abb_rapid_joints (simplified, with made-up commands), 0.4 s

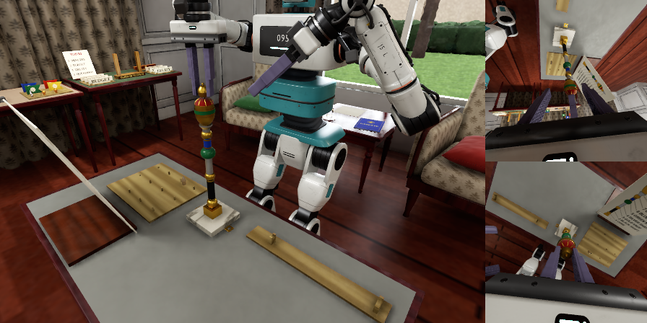R joints 107 3 -84 60 101 -104 -141, 508 6 427, 0 0 -100, 36 -93 0, 30. L joints 53 44 -14 116 95 -98 -13, 443 150 451, 25 -68 -69, 94 34 0, 80. Torso joints 362. Camera 966 573 604, -64 -60 -48, -68 73 -1
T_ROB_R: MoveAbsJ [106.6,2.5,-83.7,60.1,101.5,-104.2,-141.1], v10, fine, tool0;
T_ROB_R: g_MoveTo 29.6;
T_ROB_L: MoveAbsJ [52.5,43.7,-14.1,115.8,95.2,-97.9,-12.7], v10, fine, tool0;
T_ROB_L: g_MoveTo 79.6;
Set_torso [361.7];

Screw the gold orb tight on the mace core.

T_ROB_R: MoveAbsJ [107.6,2.8,-85.5,60.4,103.2,-103.0,-89.7], v20, fine, tool0;
T_ROB_R: g_MoveTo 0.4;
